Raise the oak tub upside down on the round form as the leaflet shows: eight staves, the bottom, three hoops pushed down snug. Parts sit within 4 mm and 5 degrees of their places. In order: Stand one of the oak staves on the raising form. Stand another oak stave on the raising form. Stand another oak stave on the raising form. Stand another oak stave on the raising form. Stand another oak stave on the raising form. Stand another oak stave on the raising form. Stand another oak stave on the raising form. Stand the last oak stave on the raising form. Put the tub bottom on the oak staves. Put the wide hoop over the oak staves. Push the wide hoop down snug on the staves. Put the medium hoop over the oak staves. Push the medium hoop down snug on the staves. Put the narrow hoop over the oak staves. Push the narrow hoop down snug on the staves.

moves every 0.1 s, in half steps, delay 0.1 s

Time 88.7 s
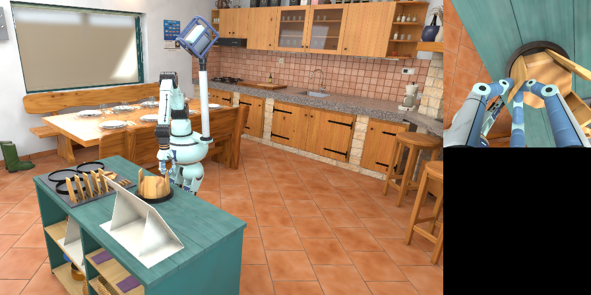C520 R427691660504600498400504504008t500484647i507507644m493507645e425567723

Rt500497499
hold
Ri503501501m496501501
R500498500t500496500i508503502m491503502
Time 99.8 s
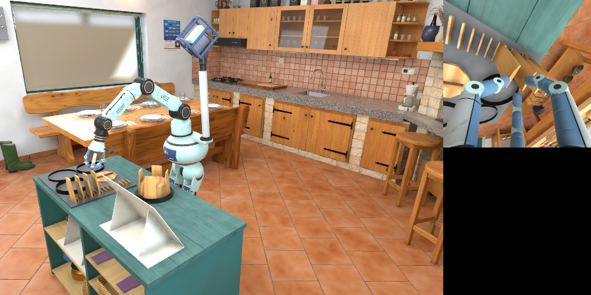C520 R324681654475593474434464433031t500477647i520511646m480512647e385579730

hold
R502510500
R502522500t500506500i495497500m506496500
R502538500t500512500i490494500m511493500
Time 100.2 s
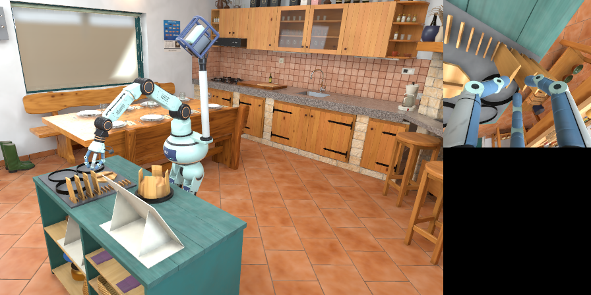C520 R324683654475593474435464433029t500478647i520511646m481511647e384580729

R500546500t500512500i490494500
R500540500t500506500i495498500m506497499
R500528502i497498500
R500518500t500507497i493493496m508493495
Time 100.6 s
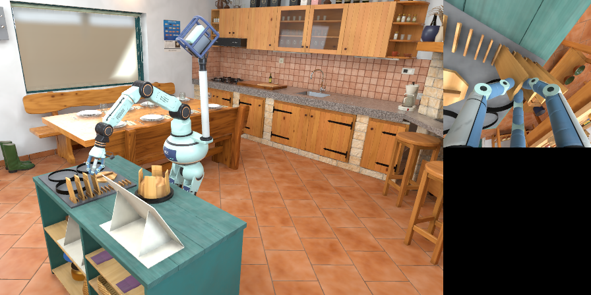C520 R324691654475593474435464433014t500486648i512510648m489510648e383583727

Rt500507496i493493495
hold
hold
hold
hold
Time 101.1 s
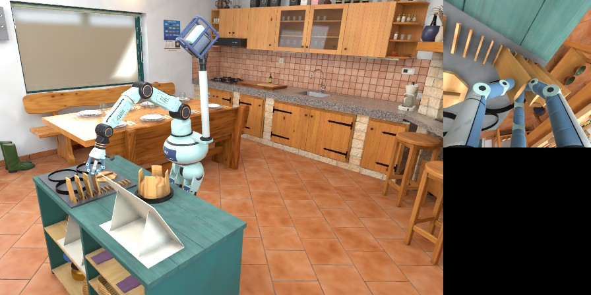C520 R324692654475593474435464433011t500486646i510510646m492509646e383584727

hold
R506500506
R514496514
R526488526
R532478532500500502500
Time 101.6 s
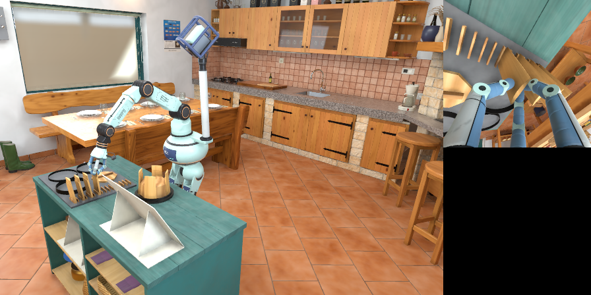C520 R326691656475593474435464433009t500486646i509509646m493509646e384582728

R536470532502498502500
R536466526502490502500t500508497i495494497m505493496
R540466512506472504500t500510496i495494497m506493496
R544470499510454508500i494494496m507493495
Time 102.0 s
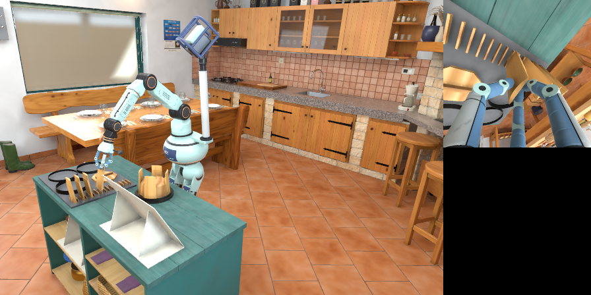C520 R335684663475593474443464426007t500485647i508507645m494507645e390570734

R550478489512440512500t500512494i493494495m508493494
R554486485514430514500i492493495m508492494
R556492483514426516500t500513493i492493494m509492493
R558494483512424516500t500514493i491492494m510491493
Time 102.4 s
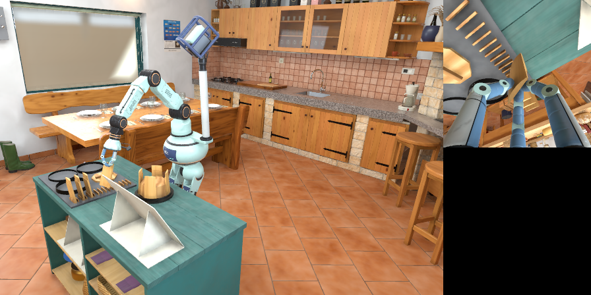C520 R347680659479593471491469405006t500486647i507507644m494506645e395566735

R558494483510424516500
R556496483510424518500t500516492i489491493m511490492
R556496483512424518500t500516491i488491492m512489491
R556496483512424518500
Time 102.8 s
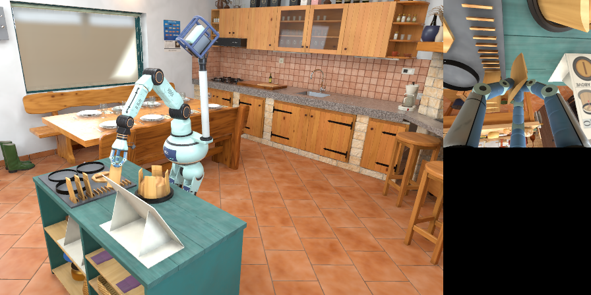C520 R360679656484593468548480415005t500486647i506506644m494506644e400564734

R554496483516424518500
R550498483520424516500i488490491m514489490
R546500485522424514500
R544500485524424512500
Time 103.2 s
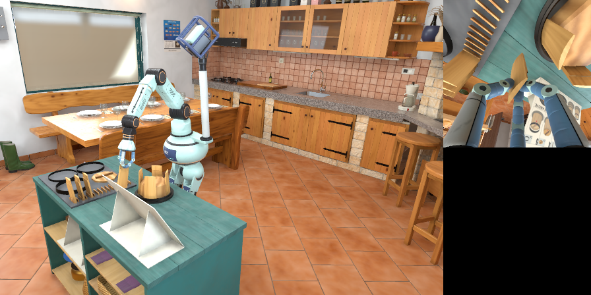C520 R372679652489596474589498455005t500486647i506506644m495506644e404564731

R544500485524422510500
R544500485522422508500
R544498485520422506500
R544500485520422504500
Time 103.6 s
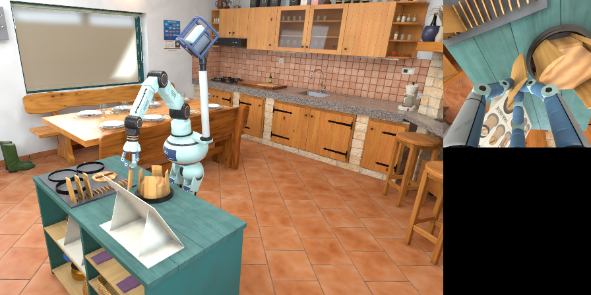C520 R382679649494599486599508513005t500486647i506506644m495506644e408568726

R542500484520424500500
R540500486518430498500
R530500488512446498500
R520500492506466498500
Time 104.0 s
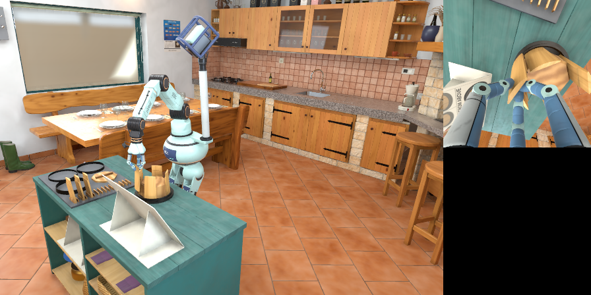C520 R389679646498600496582504557005t500486647i506506644m495506644e410572722

R508500498502484498500
R502500500
R500500500500500500500
hold
hold
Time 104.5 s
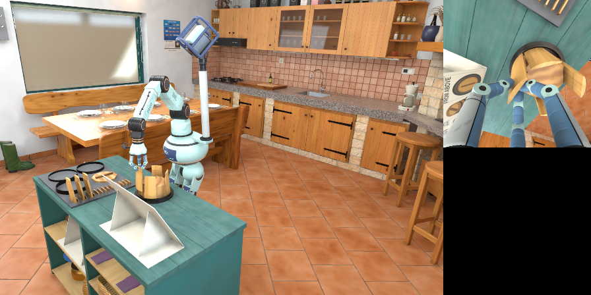C520 R391679646499600498575502566005t500486647i506506644m495506644e411573721

R502508502
R504516506
R506524508498500498500
R508530508496500498500
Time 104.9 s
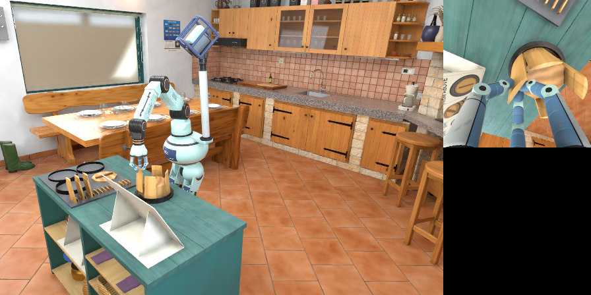C520 R392682647499600497575502566005t500486647i506506644m495506644e411574720

R506530508496500498500
R504524506
R504524504498500500500
R502522502498500502500
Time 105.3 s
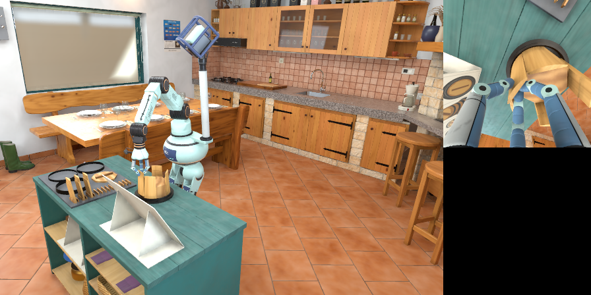C520 R393688648500600495575503566005t500486647i506506644m495506644e410575719

R502516502
R502512502
hold
R500502500
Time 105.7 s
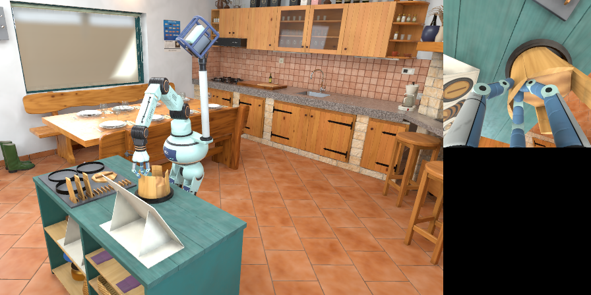C520 R394691648499600495575504566005t500486647i506506644m495506644e410576719

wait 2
Rt500509496i494495496m507494496
Rt500499500i499500500m501500500
Rt500498500i502501500m498501500
Rt500496500i504502500m497502500
Rt500497499m496502499
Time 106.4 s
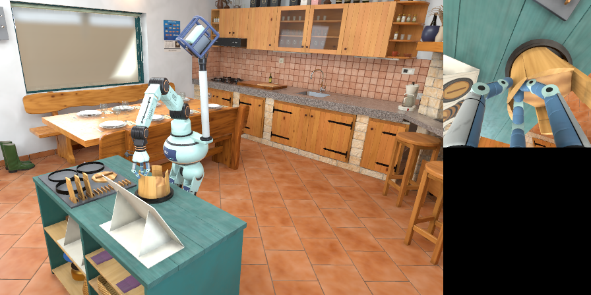C520 R394691648499600495575504566010t500483647i508507644m493507645e410576719

hold
Ri503501501m495502501
Ri503501501m495501501
R500494500t500496500i508503502m491503502
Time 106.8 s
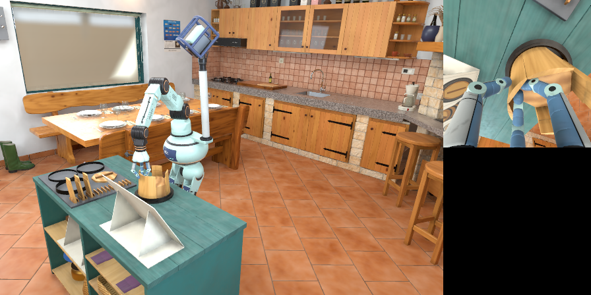C520 R394691648499600495575504566017t500480647i512509645m488509645e410576719

R500484500i508503502
R494472500498506500500m494502501
R486460500494516502500i504501501
R470460500490534502500
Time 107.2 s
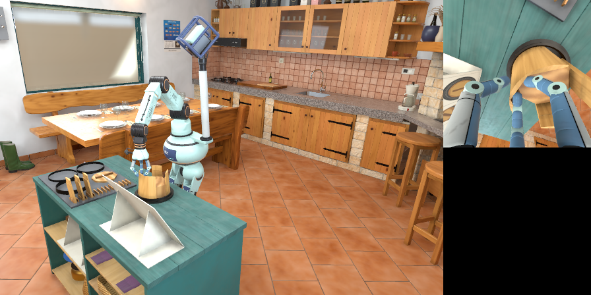C520 R392685648498600493578506562029t500477647i519512646m481512646e411572721

R452472501484556500500
R438484501478572498500m499500500
R430488499474580498500
R428492499472582494500
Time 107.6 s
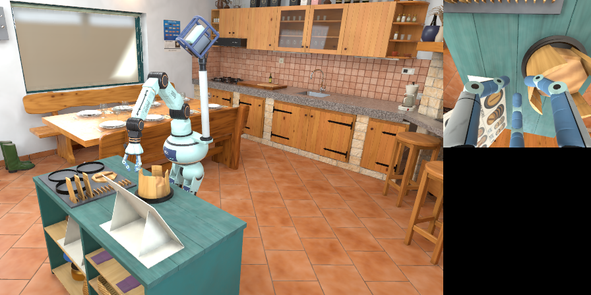C520 R379681648493598479598511514030t500477647i520512647m480512646e407568727

R426494499470582490500
R426494499474580486500
R426494499480582482500
R426498499484582480500
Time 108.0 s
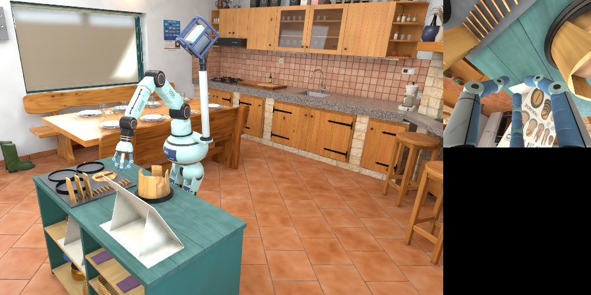C520 R363679647486594468588497453031t500477647i520511647m480512646e401567730

R424498497488582480500
R424498495488580480500
R424498497488582480500
R426498497488582480500
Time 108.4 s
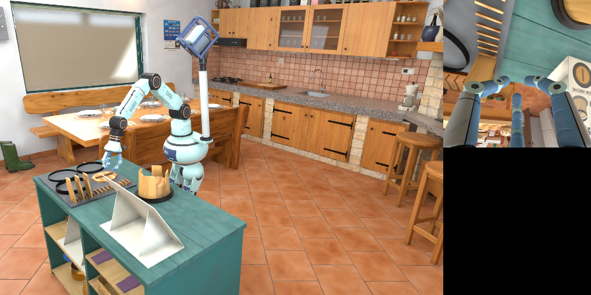C520 R346679647481593469543479412031t500477647i520511647m480512646e394572729

R426500497486582480500
R426502497484580480500
R426504497484580482500
R428506497486580482500
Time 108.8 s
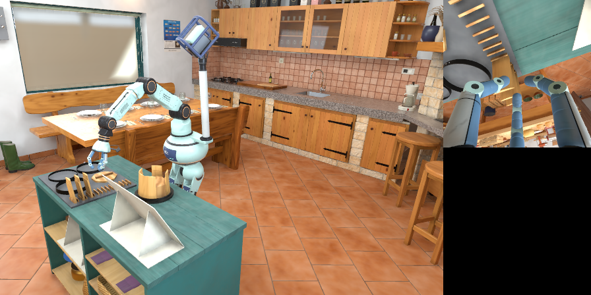C520 R331679646478593471488468406031t500477647i520511647m480512646e389577728

R432508497484576484500
R442508497486562488500
R462506500490544492500
R478504500494526496500
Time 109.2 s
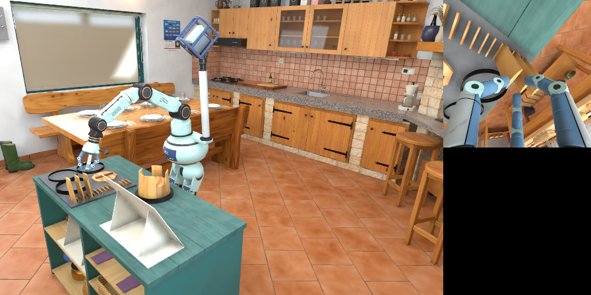C520 R317680646475593474438464431031t500477647i520511647m480512646e382587726

R492502500
hold
R500500500500500500500
hold
hold
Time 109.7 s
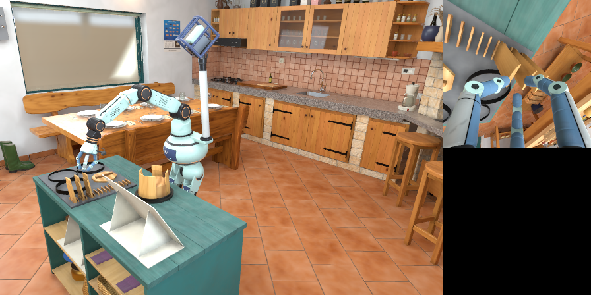C520 R316681646474593474434463434031t500477647i520511647m480512646e381588726

R502510500
R502522500t500506500i495497500m505497500
R500538498t500512500i490494500m510494500
R500546498t500512500i489494500m510494500
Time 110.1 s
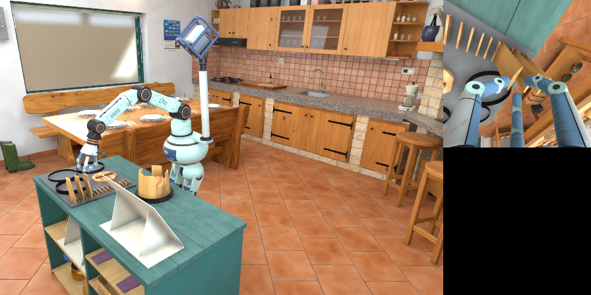C520 R316685646474593474435464434022t500482647i517509647m483510647e380591725

R500540498t500502499i496498499m503498499
R502528500t500505497i493495496m507496496
R500520500
hold
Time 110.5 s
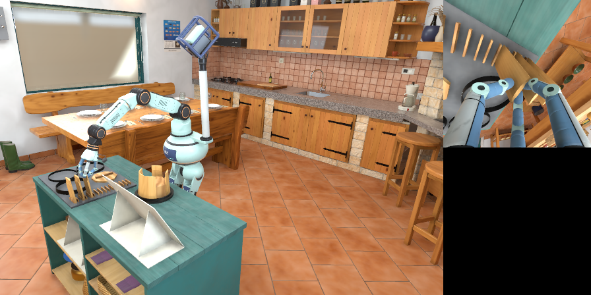C520 R316691646474593474435463434012t500486646i510509646m489509646e380594723

hold
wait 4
R506502506
R516498514
R526490526
